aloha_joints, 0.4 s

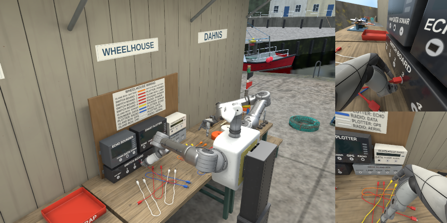R joints 88 108 -95 131 -115 42 -89, 492 -351 253, 18 38 -91, 91 -43 0, 71, tips 9 -10 133, 17 108 136, 7 47 81, -11 44 71. L joints 89 12 -114 54 -117 78 -1, 766 78 46, 65 1 -76, 2 -100 0, 10, tips 15 -31 134, 17 -66 135, 7 -48 69, -11 -45 62. Torso joints 784. Base. Camera -456 1143 1168, 62 -69 -38, -75 -66 -3
[1.559, 0.206, -1.990, 0.941, -2.050, 1.369, -0.015, 0.09, 0.015, -0.031, 0.134, 0.017, -0.066, 0.135, 0.007, -0.048, 0.069, -0.011, -0.045, 0.062, 1.543, 1.893, -1.650, 2.286, -2.015, 0.725, -1.556, 0.69, 0.009, -0.010, 0.133, 0.017, 0.108, 0.136, 0.007, 0.047, 0.081, -0.011, 0.044, 0.071, 0.784, 0.000, 0.000, 0.000]

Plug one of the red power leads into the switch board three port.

[1.571, 0.224, -1.995, 1.006, -2.049, 1.378, 0.005, 0.03, 0.016, -0.038, 0.133, 0.018, -0.061, 0.135, 0.007, -0.047, 0.080, -0.011, -0.043, 0.071, 1.542, 1.893, -1.651, 2.285, -2.014, 0.724, -1.556, 0.69, 0.009, -0.010, 0.133, 0.017, 0.112, 0.134, 0.007, 0.047, 0.080, -0.011, 0.044, 0.071, 0.784, 0.000, 0.000, 0.000]
